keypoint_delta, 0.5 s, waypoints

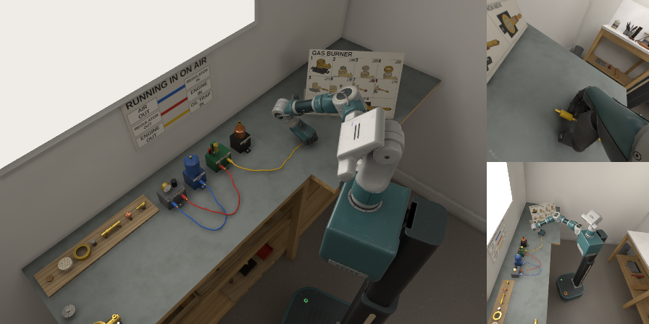R 254 1232 1155, 12 97 21, 86 1 -51, 8, tips 18 30 106, 18 63 108, 7 43 74, -10 41 66, -22 39 60. Base. Camera 1227, -2 77 64, 100 3 0

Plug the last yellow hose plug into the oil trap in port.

R500501500509500495495499503t500505500i500493500m500500500r500500499l500500500 B500500500
